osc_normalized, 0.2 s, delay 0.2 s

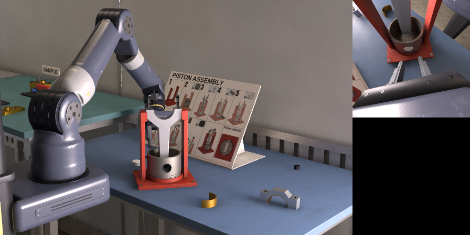R 483 56 83, -43 -53 -73, -86 49 15, 39. Base. Camera -734 -1214 624, 69 68 -25, 70 -72 0

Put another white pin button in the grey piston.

[-0.014, 0.039, -0.013, 0.342, 0.241, 0.269, 0.20, 0.000, 0.000, 0.000]
